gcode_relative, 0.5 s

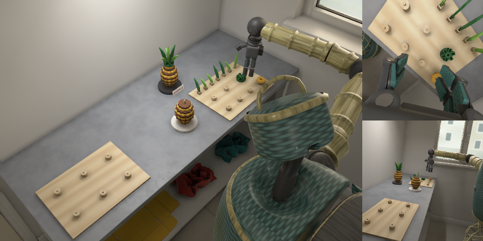R 648 -634 941, 0 2 -100, 55 -84 -2, 72. Base. Camera -132 499 1997, 51 -45 -73, -66 -75 -1

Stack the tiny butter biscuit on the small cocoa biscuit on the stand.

G91 G1 X-10.9 Y-87.6 Z-44.9 A0.0 B-0.4 C-0.9 S72.1
